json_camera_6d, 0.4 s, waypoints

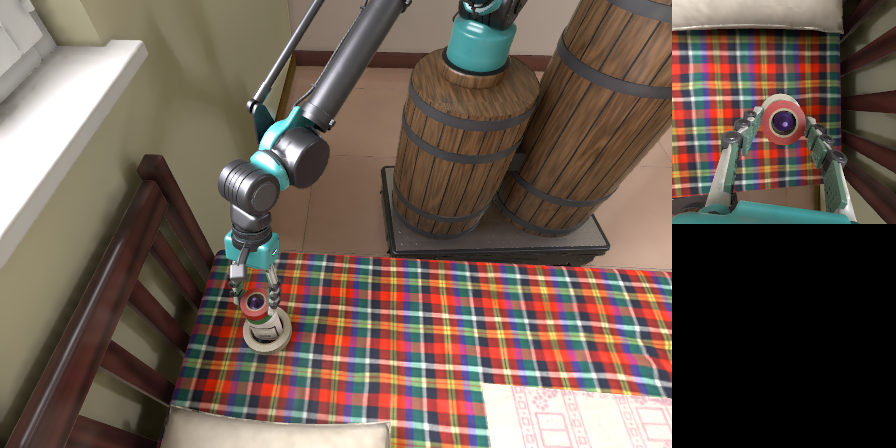R -159 150 743, -8 81 58, -95 -24 20, 61. Camera 851, -2 -60 -80
{"arm": {"position": [-0.159, 0.150, 0.743], "rotation": [-0.304, 0.529, -0.792, -0.949, -0.241, 0.203], "gripper": 0.061}}

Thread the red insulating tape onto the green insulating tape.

{"arm": {"position": [-0.159, 0.152, 0.747], "rotation": [-0.301, 0.531, -0.792, -0.950, -0.241, 0.199], "gripper": 0.078}}
